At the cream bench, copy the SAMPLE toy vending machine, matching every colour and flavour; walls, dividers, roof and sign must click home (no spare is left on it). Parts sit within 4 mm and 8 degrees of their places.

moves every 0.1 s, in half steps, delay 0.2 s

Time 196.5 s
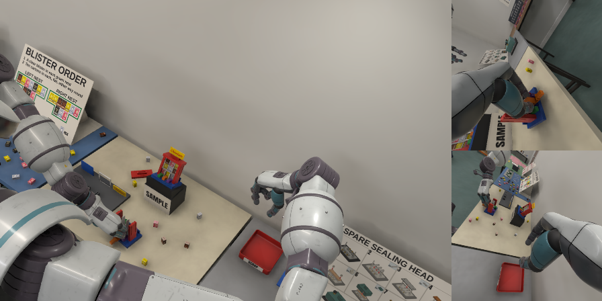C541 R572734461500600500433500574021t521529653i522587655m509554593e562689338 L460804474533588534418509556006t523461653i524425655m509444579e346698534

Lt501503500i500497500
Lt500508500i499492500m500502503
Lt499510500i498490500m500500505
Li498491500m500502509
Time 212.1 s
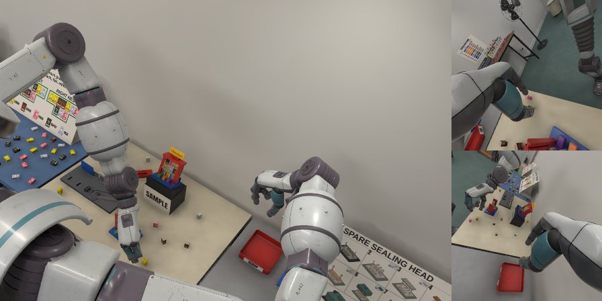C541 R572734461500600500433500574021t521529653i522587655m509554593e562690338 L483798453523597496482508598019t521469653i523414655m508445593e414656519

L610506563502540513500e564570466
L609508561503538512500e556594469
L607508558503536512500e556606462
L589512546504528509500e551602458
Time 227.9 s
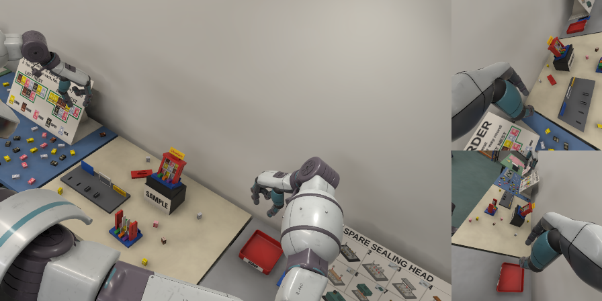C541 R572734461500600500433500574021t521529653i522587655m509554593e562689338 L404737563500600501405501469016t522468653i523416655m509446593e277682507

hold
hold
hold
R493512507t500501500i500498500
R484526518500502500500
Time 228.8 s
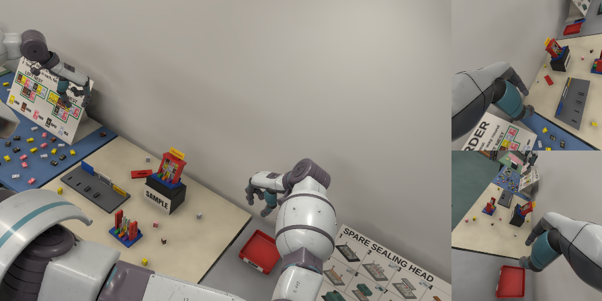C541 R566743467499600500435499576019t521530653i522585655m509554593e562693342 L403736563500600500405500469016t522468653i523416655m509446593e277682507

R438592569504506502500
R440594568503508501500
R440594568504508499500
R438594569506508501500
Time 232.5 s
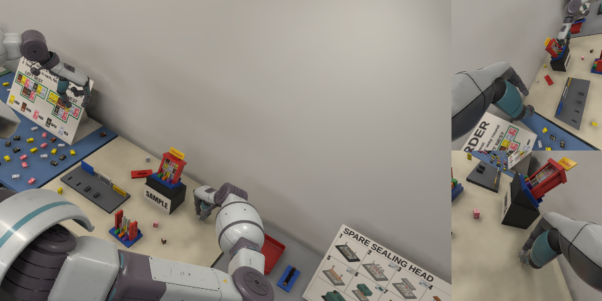C541 R529807509496600505447494585001t521538654i525565655m509554585e553725377 L403736563500600500405500469016t522468653i523416655m509446593e276682507

R471438489500478500500i500498499m500501498e511474498
R449434479500462500500e511476505
R429434471498442501500e506482515
R412442463497428502500e500490532
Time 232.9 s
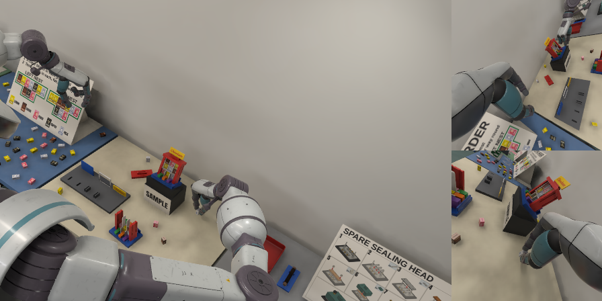C541 R524795506496600505435494576002t521538654i525565655m509555582e555720376 L403736563500600500405500469016t522468653i523416655m509446593e276682507

R402442462498422501500e496490544
R399446462498420501500e491492554
R398458460496418501500e488496564
R398470460496418501500t502509498i500499499m500501499e482500573
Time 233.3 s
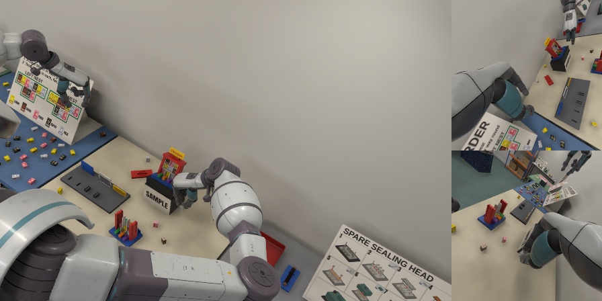C541 R504783498495600503405494531002t521538654i525565655m509555582e555718383 L403736563500600500405500469016t522468653i523416655m509446593e276682507

R398486460496418501500e478504578
R399492462496418501500e471506582
R398502460496420501500e465510584
R401504461496422501500e462510584
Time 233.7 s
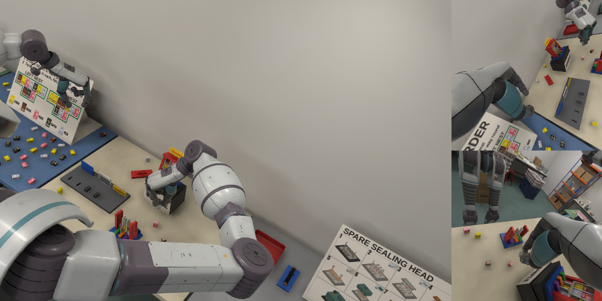C541 R484779489495600499404495473002t522538654i525565655m509556581e551719398 L403736563500600500405500469016t522468653i523416655m509446593e276682507

R416508465497432499500
R430512472497446499500
R457512483497466499500
R477514491497482499500
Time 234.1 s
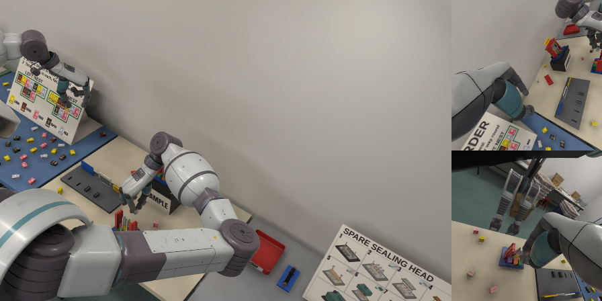C541 R466780481496600496427495431002t522538654i525565655m509556581e543721412 L403736563500600500405500469016t522468653i523416655m509446593e276682507

R492510496
hold
R500502500
hold
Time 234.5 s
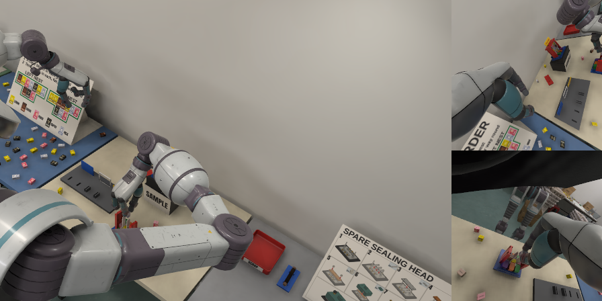C541 R463782480497600495433494426002t522538654i525565655m509556581e541722415 L403736563500600500405500469016t522468653i523416655m509446593e276682507

R498500501500498500500
hold
R500500500
hold
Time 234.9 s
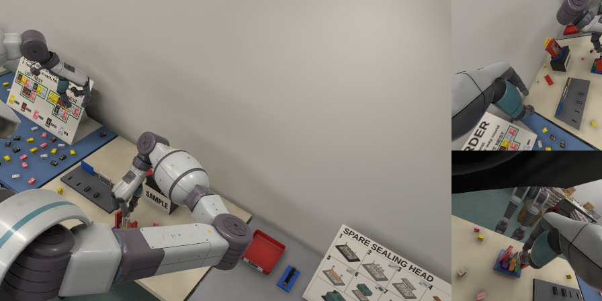C541 R463782480497600495434494425002t522538654i525565655m509556581e541722415 L403736563500600500405500469016t522468653i523416655m509446593e276682507

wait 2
R499500498500502500500
R498500497500504500500
R495502496502506499500
R495506496502506499500
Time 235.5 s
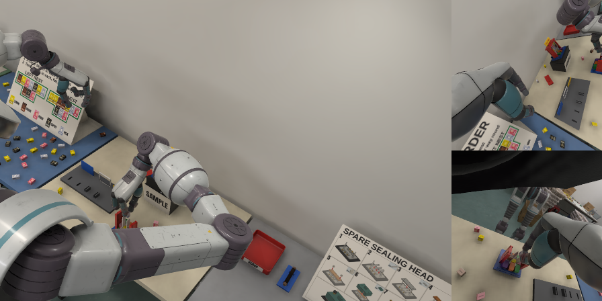C541 R463782480497600495433494426002t522538654i525565655m509556581e541722415 L403736563500600500405500469016t522468653i523416655m509446593e276682507

R498512497500504500500
R499518498
R500528500
R500536500
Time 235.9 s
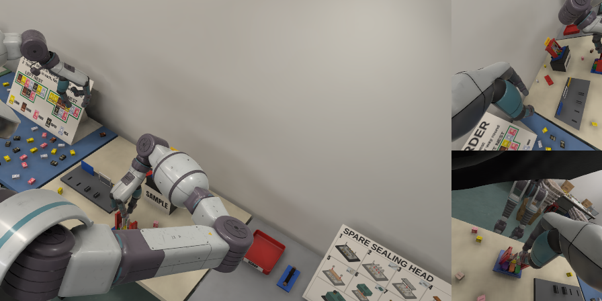C541 R462784479497600496430495428002t522538654i525565655m509556581e541724413 L403736563500600500405500469016t522468653i523416655m509446593e276682507

R500540500e496510498
R500540500
R500536500
R499530498
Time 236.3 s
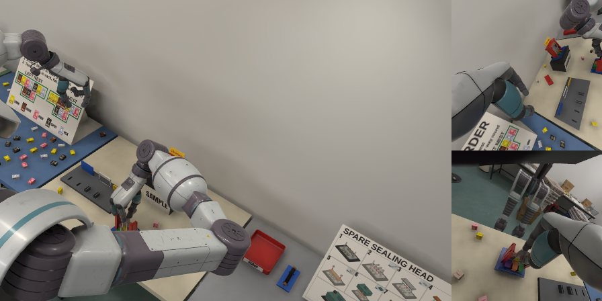C541 R462792479497600495430494428002t522538654i525565655m509556581e540726413 L403736563500600500405500469016t522468653i523416655m509446593e276682507

R500520500
R501510502
R500504500
hold
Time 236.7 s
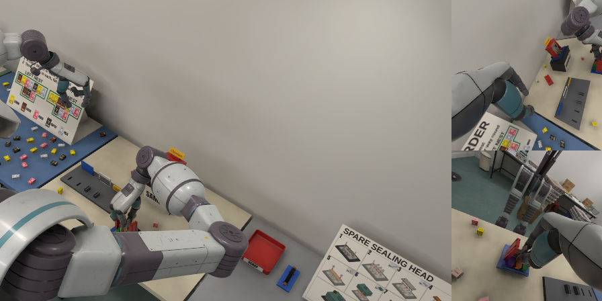C541 R462797479497600495430494428002t522538654i525565655m509556581e539729413 L403736563500600500405500469016t522468653i523416655m509446593e276682507

hold
hold
Rt501504499i500499500
Rt500499500i500501500
hold
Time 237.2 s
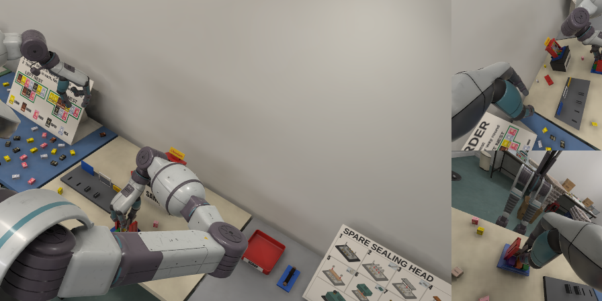C541 R462797479497600496430495428002t522538654i525565655m509556581e539729413 L403736563500600500405500469016t522468653i523416655m509446593e276682507

Rt500499500i500501500
hold
Rt501500500i499504501
Rt501497500i499508502m500500501
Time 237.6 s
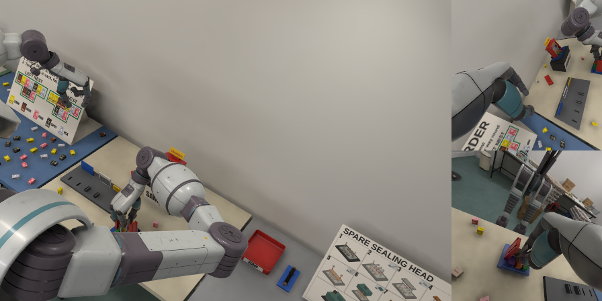C541 R462797479497600496430495428005t521534654i525564655m509556581e539729413 L403736563500600500405500469016t522468653i523416655m509446593e276682507

Rt500494499i498515501m500499506
Rt500492499i498517499m500499508
Rt500492499i498518499m500499508
Rt500494500i499510499m500500503
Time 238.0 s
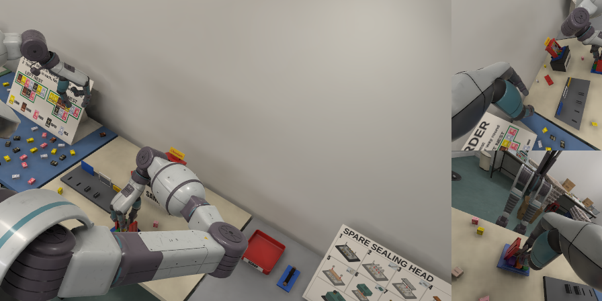C541 R462797479497600496430495428013t522531654i524573656m509555584e539729413 L403736563500600500405500469016t522468653i523416655m509446593e276682507

Rt500498500m500500503
Rt500501500m500500503
Rt500502500
Rt500503500
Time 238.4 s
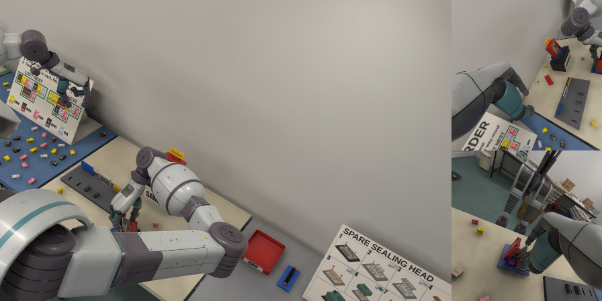C541 R462797479497600496430495428026t521524653i523586655m509554591e539729413 L403736563500600500405500469016t522468653i523416655m509446593e276682507

Rt500503500
R500496500t500503500
R500486500t500503500
R500468500
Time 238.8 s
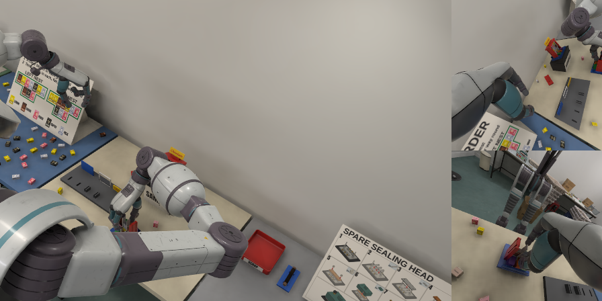C541 R462797479497600496430495428022t522528653i523586655m509554593e539729413 L403736563500600500405500469016t522468653i523416655m509446593e276682507

R501448502
R497432502500502500500e512470504
R489426505500506500500e510468508
R474440515501514502500e502480513
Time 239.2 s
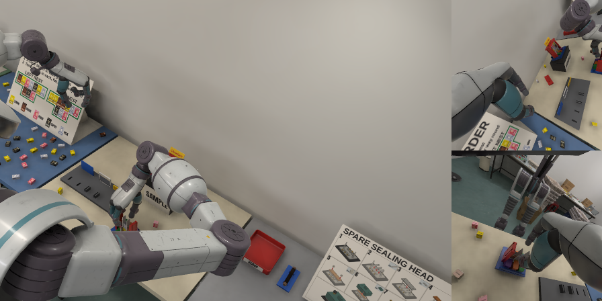C541 R462787479497600496430495429020t522530653i523586655m509554593e541725413 L403736563500600500405500469016t522468653i523416655m509446593e276682507

R453466530501524502500e492498520
R429496541499534503500e479518526
R411518553502542503500e469532529
R401534560504548502500e462540526
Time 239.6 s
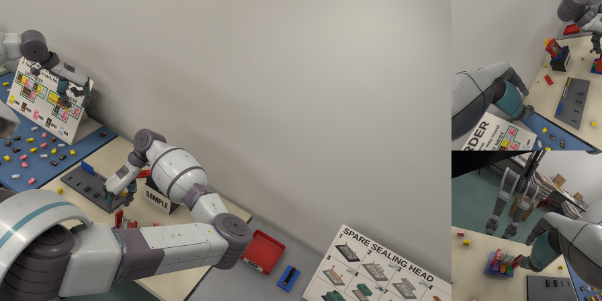C541 R453779484496600497419495441020t522530653i523586655m509554593e539723417 L403737562500600500405500469016t522468653i523416655m509446593e276682507

R396538561505550504500e458542524
R395538559505552504500e457542522
R395540559507552503500e457542522
R395542559507552503500e454542524
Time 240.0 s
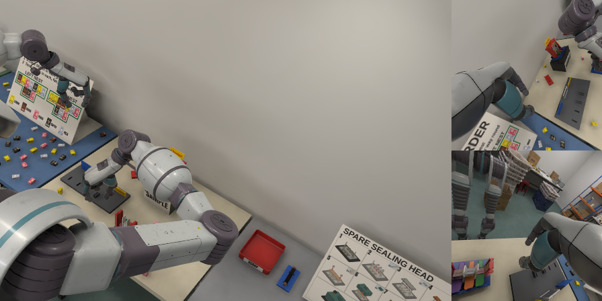C541 R431786497494600500404495473020t522530653i523586655m509554593e530731424 L403736563500600500405500469016t522468653i523416655m509446593e276682507

R395540562508552504500e449540525
R396538561509550503500
R400538556508548502500
R413538547508542502500
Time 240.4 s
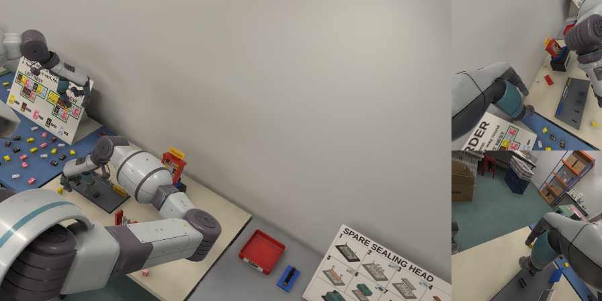C541 R409794510494600504401494509020t522530653i523586655m509554593e519739431 L403736563500600500405500469016t522468653i523416655m509446593e276682507

R432534539507534500500
R456528525506522501500
R479520512
R495514503503504501500
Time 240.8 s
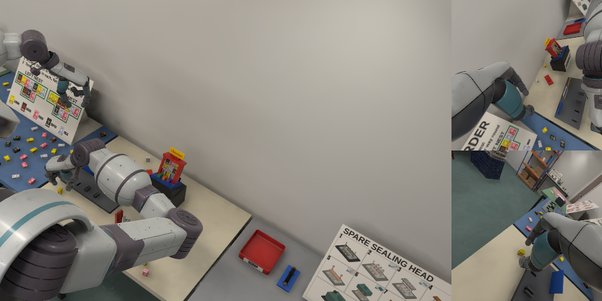C541 R394801518496600508406494533020t522530653i523586655m509554593e508746435 L403736563500600500405500469016t522468653i523416655m509446593e276682507

hold
R499504498
hold
hold
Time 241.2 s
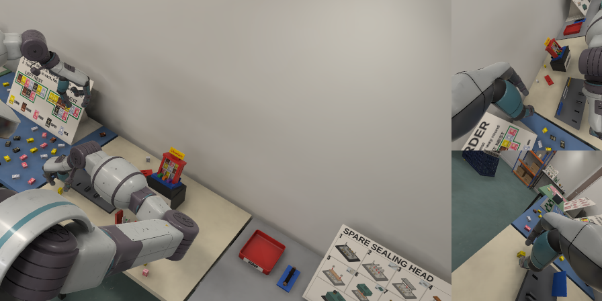C541 R394803519496600509406493535020t522530653i523586655m509554593e507747434 L403736563500600500405500469016t522468653i523416655m509446593e276682507

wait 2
R501502502502502499500t499503500i500496500
R499506503t499505500i500495500
R499514503500504500500i501495500
R499520503t500504500i501495500
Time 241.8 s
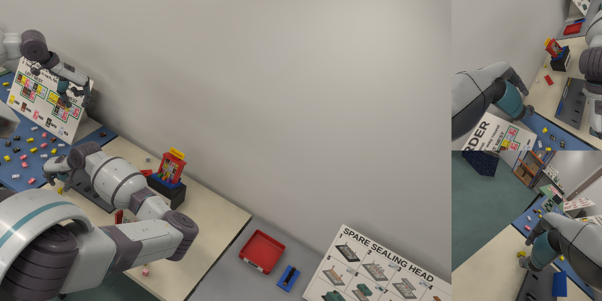C541 R394803519496599510407493535017t521531653i523584655m509554593e507748434 L403736563500600500405500469016t522468653i523416655m509446593e276682507

R498522501t500504500i500495500
R498518501t500504500i500495500 L500500500
R500512500t500504500i500495500
Rt500504500i501495500
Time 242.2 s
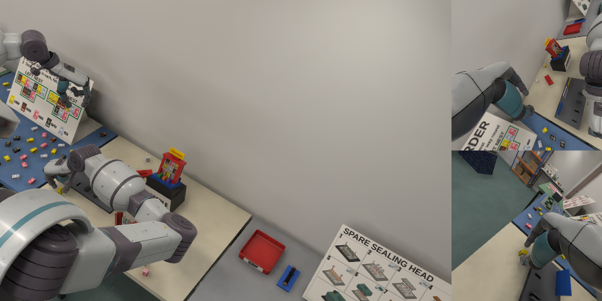C541 R393807519496599509407493537009t521537653i523578655m509554593e505750433 L403736563500600500405500469016t522468653i523416655m509446593e276682507

Rt500505500i501495500
Rt500505500i501495500
Rt500505500i500495500
Rt500502499i500497499
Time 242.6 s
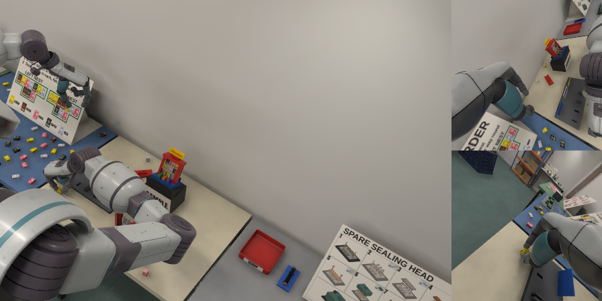C541 R393808519496599509407493537001t521541653i524572655m509554593e505750433 L403736563500600500405500469016t522468653i523416655m509446593e276682507

Rt501505498i501494498m500500496
hold
Rt501508498i501493498m500500496
Rm500500496
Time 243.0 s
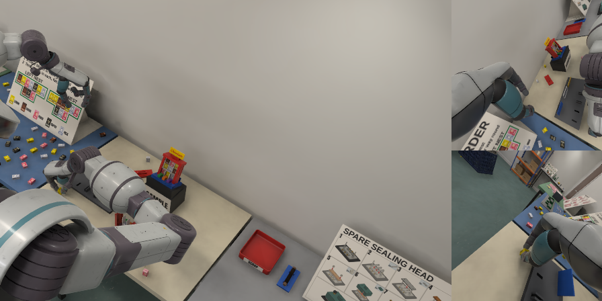C541 R393808519496599509407493537000t521542653i524571655m509554590e505750433 L403736563500600500405500469016t522468653i523416655m509446593e276682507

hold
Rm500500496
hold
Rm500500496
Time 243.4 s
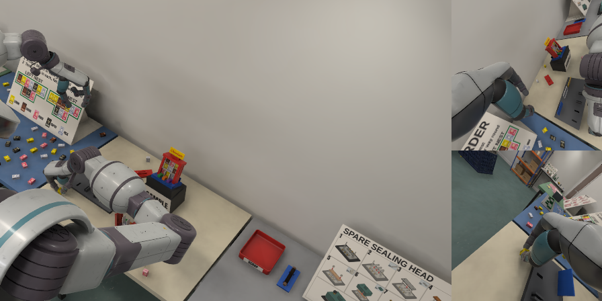C541 R393808519496599509407493537000t521543653i524571655m509555586e505750433 L403736563500600500405500469016t522468653i523416655m509446593e276682507

hold
hold
R500494500
R500486500
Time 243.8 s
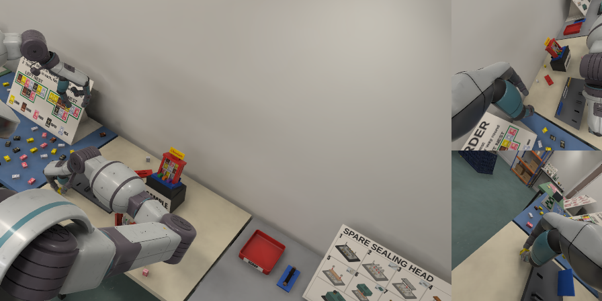C541 R393808519496599509407493537000t521543653i524571655m509555582e505750433 L403736563500600500405500469016t522468653i523416655m509446593e276682507

R504470499
R511456495500494500500
R529444483500484500500
R553444471500472500500
